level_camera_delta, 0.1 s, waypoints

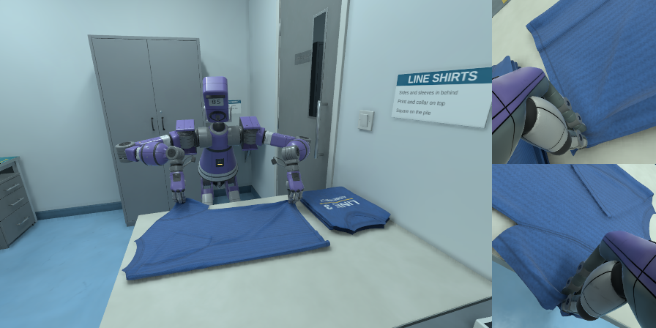R -315 492 1017, -4 98 21, 19 21 -96, 0, tips 15 37 125, 22 51 126, 6 50 125, -13 47 122. L 201 496 998, -4 98 21, -19 -21 96, 0, tips 15 -37 125, 22 -51 126, 6 -51 126, -13 -47 122. Base. Camera 1334, -1 30 95, 100 2 0

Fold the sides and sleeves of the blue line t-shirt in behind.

R499501499500500500500t506540478i497476488m499489493r500500500 L501499500499500500501t505458477i496525487m499513493r500500500 B500500500
